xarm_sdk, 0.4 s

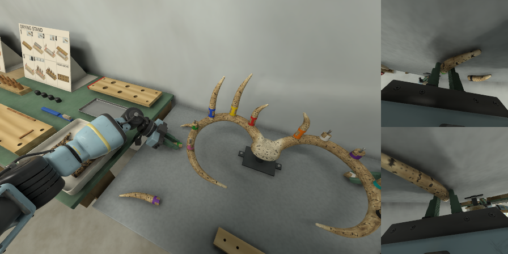R 455 -596 15, 50 57 -66, -75 66 0, 22. L 605 62 15, -5 -74 -67, 100 -7 0, 20. Base. Head 0 46. Camera 199 0 538, 70 0 -72, 0 -100 0
right.set_servo_cartesian([455.0, -595.9, 15.4, -180.0, 49.0, -131.1])
right.set_gripper_position(174)
left.set_servo_cartesian([604.9, 61.5, 15.5, 180.0, 48.1, 86.2])
left.set_gripper_position(157)
base.move(0.0, 0.0, 0.0)
head.move(-0.1, 45.7)

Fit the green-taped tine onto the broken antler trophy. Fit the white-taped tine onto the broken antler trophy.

right.set_servo_cartesian([455.8, -594.6, 42.7, -177.4, 47.4, -126.7])
right.set_gripper_position(10)
left.set_servo_cartesian([605.0, 61.8, 44.1, 176.6, 46.8, 81.7])
left.set_gripper_position(0)
base.move(0.2, -0.1, 0.0)
